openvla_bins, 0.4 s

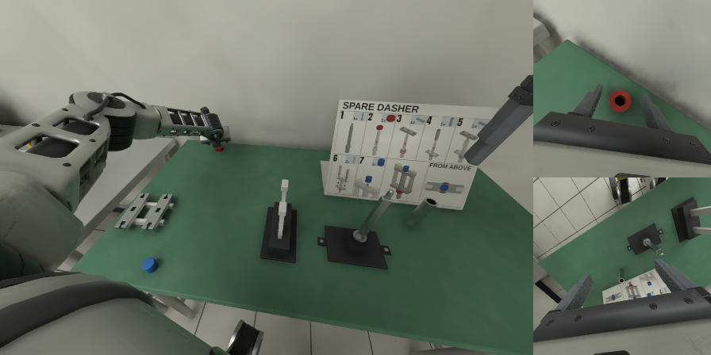R 316 -14 202, 0 73 68, -92 -27 29, 110. L -215 -159 779, -17 5 98, 97 -17 18, 68. Base. Head 24 43. Camera 456, 0 -73 -68

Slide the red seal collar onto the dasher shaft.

128 128 128 128 128 128 255 128 139 139 128 128 128 157 128 128 128 128 128
